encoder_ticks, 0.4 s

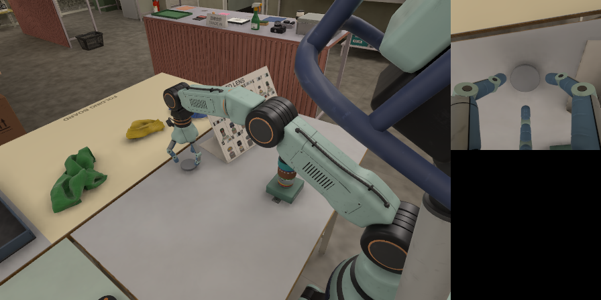R joints 3 47 45 1 78 125, 643 -36 52, -1 0 -100, -61 -79 1, 75, tips 0 -45 147, 39 23 147, -39 22 146. Torso joints 224. Base. Camera 38 500 701, 49 -62 -62, -80 -60 -4
2084,2586,2558,2054,2940,3465,75,0,-45,147,39,23,147,-39,22,146,224,0,0,2048

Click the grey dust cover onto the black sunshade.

2083,2599,2549,2054,2933,3466,75,0,-46,147,40,23,146,-39,23,146,224,0,0,2048
